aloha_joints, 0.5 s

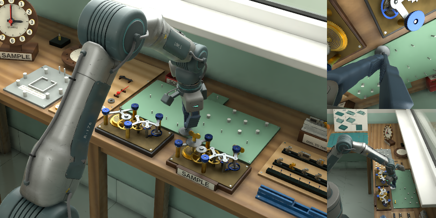R joints 14 31 96 0 42 44, 624 -150 19, 17 -4 -98, 84 53 12, 0. Torso joints 24. Base. Camera -617 -439 934, 79 24 -56, 32 -95 5
[0.248, 0.544, 1.680, 0.002, 0.738, 0.771, 0.00, 0.024, 0.000, 0.000, 0.000]

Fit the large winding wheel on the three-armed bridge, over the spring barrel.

[0.245, 0.557, 1.653, -0.007, 0.736, 1.298, 0.47, 0.025, 0.000, 0.000, 0.000]
